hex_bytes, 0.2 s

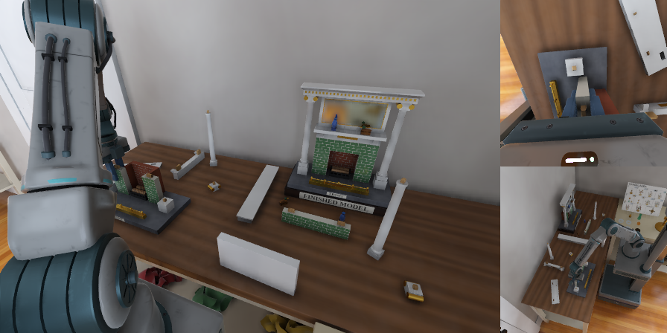R -450 437 673, 0 100 1, 40 0 92, 20. Base. Camera 525, -1 52 85, 100 2 0

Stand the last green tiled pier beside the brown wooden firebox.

8018038087FE7FF80DAEF800800800
